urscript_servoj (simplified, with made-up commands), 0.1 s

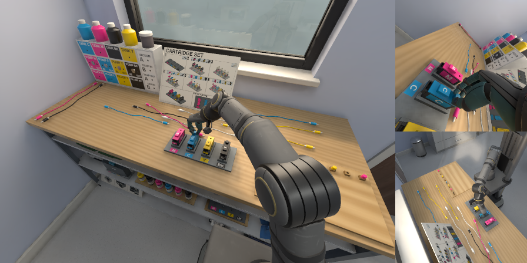R joints -46 24 -14 84 39 48 -62, 440 361 79, 3 0 -100, 25 97 1, 5, tips 13 29 104, 20 47 105, 5 48 105. Torso joints 380. Base. Camera 15 188 553, 65 25 -72, 36 -93 0
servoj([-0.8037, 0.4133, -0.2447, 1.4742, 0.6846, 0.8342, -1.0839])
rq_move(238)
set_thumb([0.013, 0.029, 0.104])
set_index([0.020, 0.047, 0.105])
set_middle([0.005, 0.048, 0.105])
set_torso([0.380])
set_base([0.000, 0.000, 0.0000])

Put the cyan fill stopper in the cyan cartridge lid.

servoj([-0.8016, 0.4161, -0.2416, 1.4807, 0.6892, 0.8253, -1.0912])
rq_move(255)
set_thumb([0.015, 0.041, 0.100])
set_index([0.019, 0.040, 0.102])
set_middle([0.005, 0.042, 0.103])
